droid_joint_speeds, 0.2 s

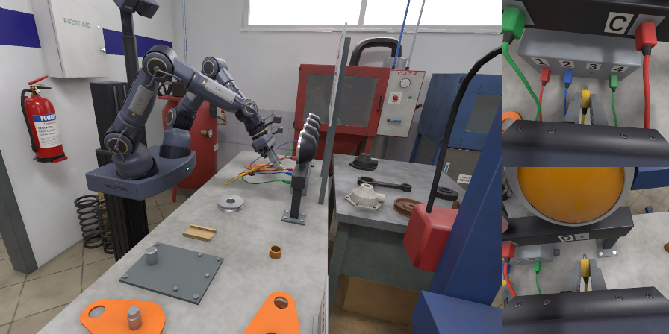R joints -19 40 -2 85 -49 34 48, 642 -96 170, 57 0 -82, 0 -100 0, 15. L joints -30 47 -25 95 -42 14 50, 617 116 83, 57 1 -82, 1 -100 -1, 15. Torso joints 539. Base. Camera 781 -969 490, -25 90 -36, 96 28 4

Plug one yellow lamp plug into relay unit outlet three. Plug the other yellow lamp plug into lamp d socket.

[0.02, 0.09, -0.02, -0.05, -0.02, -0.06, 0.01, 1.00, -0.07, 0.33, -0.17, -0.07, 0.02, -0.24, 0.17, 1.00, 0.000, 0.000, 0.000, 0.00]
